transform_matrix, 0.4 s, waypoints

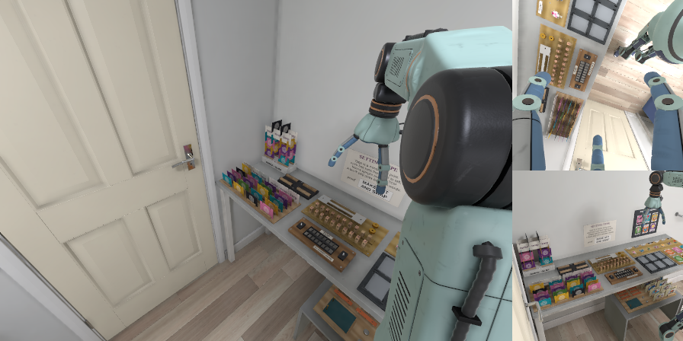R 283 -330 444, 0 0 -100, 0 100 0, 142, tips 0 -82 147, 71 41 147, -71 41 147. Base. Camera 45 162 744, 70 -45 -54, -54 -84 0
matrix: -1.000 0.000 0.003 0.283 0.000 1.000 0.000 -0.330 -0.003 0.000 -1.000 0.444; gripper: 0.142; thumb: 0.000 -0.082 0.147; index: 0.071 0.041 0.147; middle: -0.071 0.041 0.147
base: 0.000 0.000 0.000

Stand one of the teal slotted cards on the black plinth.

matrix: -1.000 0.000 0.001 0.284 0.000 1.000 0.000 -0.331 -0.001 0.000 -1.000 0.444
base: 0.106 0.001 0.000
